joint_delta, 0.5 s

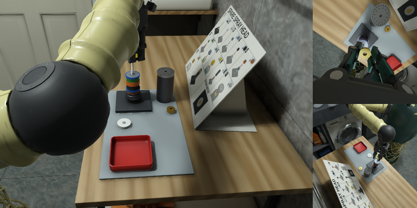R joints 111 5 95 85 -69 -98 -121, 648 234 195, 0 1 -100, 40 -92 -1, 29. Torso joints 424. Camera 644 -502 540, 8 80 -59, 100 -9 2

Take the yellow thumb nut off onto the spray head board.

R524569444475517515817491
